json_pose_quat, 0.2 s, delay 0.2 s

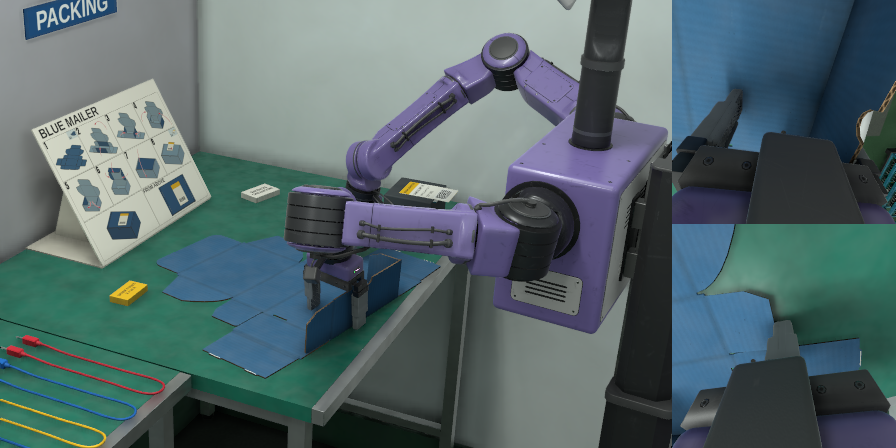R 549 -163 21, 19 -3 -98, -15 -99 1, 0. L 448 76 15, 1 -14 -99, -99 14 -3, 94. Base. Camera -329 1572 929, 43 -81 -40, -88 -48 4
{"right": {"position": [0.549, -0.163, 0.021], "rotation": [0.010, 0.992, -0.075, 0.097], "gripper": 0.000}, "left": {"position": [0.448, 0.076, 0.015], "rotation": [0.043, 0.653, -0.755, 0.054], "gripper": 0.094}, "base": [0.000, 0.000, 0.000]}

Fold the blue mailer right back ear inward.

{"right": {"position": [0.554, -0.126, 0.061], "rotation": [0.007, 0.993, -0.066, 0.094]}, "left": {"position": [0.448, 0.077, 0.005], "rotation": [0.054, 0.652, -0.755, 0.046]}}
